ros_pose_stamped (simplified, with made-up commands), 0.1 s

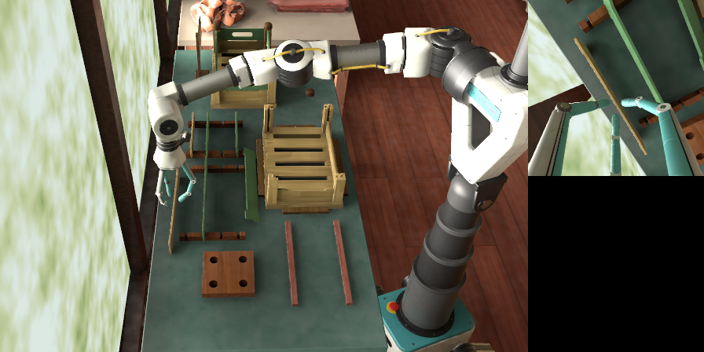R 736 -343 67, 2 0 -100, -17 98 -1, 26, tips 0 -19 199, 17 9 200, -17 9 199. Base. Camera 949 829 1328, -27 -65 -71, -93 36 2
pose: {position: {x: 0.7361, y: -0.3430, z: 0.0670}, orientation: {x: -0.087, y: 0.996, z: -0.003, w: 0.008}}
gripper: {position: 0.0257}
thumb: {thumb_x: 0.0000, thumb_y: -0.0194, thumb_z: 0.1994}
index: {index_x: 0.0166, index_y: 0.0095, index_z: 0.1998}
middle: {middle_x: -0.0168, middle_y: 0.0093, middle_z: 0.1995}
base: {forward: 0.0000, left: 0.0000, turn_left: 0.000}

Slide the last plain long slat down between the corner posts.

pose: {position: {x: 0.7367, y: -0.3433, z: 0.0533}, orientation: {x: -0.087, y: 0.996, z: -0.003, w: 0.008}}
gripper: {position: 0.0253}
thumb: {thumb_x: 0.0000, thumb_y: -0.0188, thumb_z: 0.1994}
index: {index_x: 0.0166, index_y: 0.0094, index_z: 0.1998}
middle: {middle_x: -0.0170, middle_y: 0.0093, middle_z: 0.1995}
base: {forward: -0.0001, left: 0.0000, turn_left: 0.000}
